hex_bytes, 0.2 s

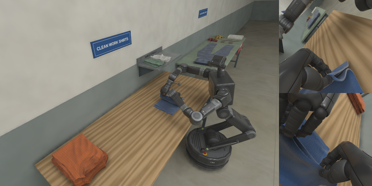R 227 948 1447, -13 95 27, -64 12 -76, 2, tips 15 35 125, 21 52 126, 4 51 125, -13 48 121, -28 49 109. L 337 948 1347, 0 96 28, -61 22 -76, 3, tips 14 -35 125, 21 -54 126, 4 -53 127, -13 -47 122, -28 -49 109. Base. Camera 1045, -3 53 85, 100 5 0

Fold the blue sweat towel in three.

7FE92C80784B80C7DBFEA8008008008008008008008008008008008008008008007F19177FF8668017F1FFF800800800800800800800800800800800800800800800800800800
